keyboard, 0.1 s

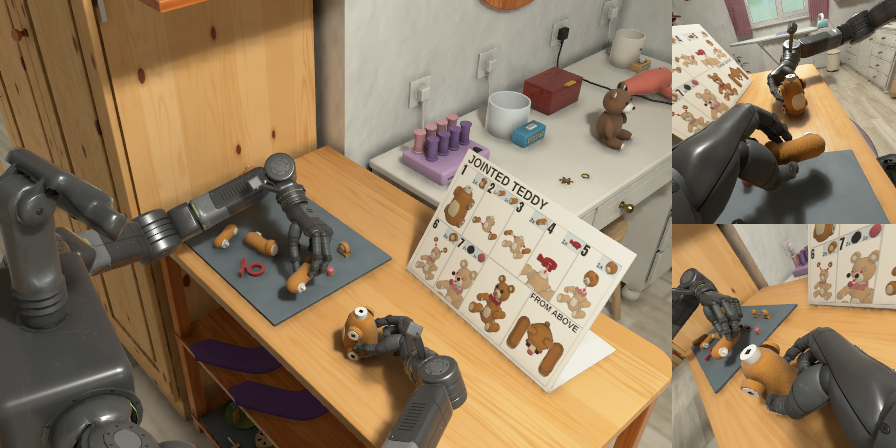R 55 982 938, -81 42 41, 45 0 89, 30, tips 16 15 125, 15 75 125, 6 45 63, -10 43 56, -22 42 51. L -71 959 1106, -10 84 -53, -80 25 55, 28, tips 15 -26 124, 23 -69 125, 6 -69 125, -10 -40 59, -21 -40 54. Base. Camera 1028, 0 61 80, 100 1 0

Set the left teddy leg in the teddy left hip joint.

R> x15 L> d2 r3 s10 q4 x15 thumb 0 3 1 index 1 -1 0 middle 0 -2 0 ring 0 0 -1 little 0 -1 -1
